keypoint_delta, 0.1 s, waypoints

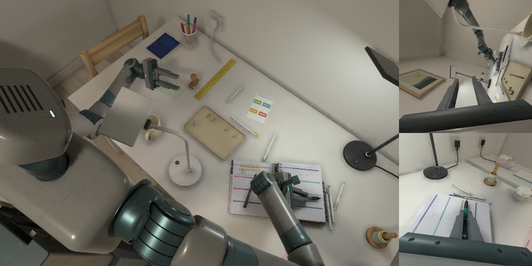R 421 1063 227, 76 64 -3, -4 0 -100, 12. L -92 926 673, 80 -29 -52, 1 88 -47, 40. Base. Camera 1120, 1 90 43, 100 -1 0

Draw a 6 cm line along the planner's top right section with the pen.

R500505500498501489499502512 L500500500500500500500500500 B500500500
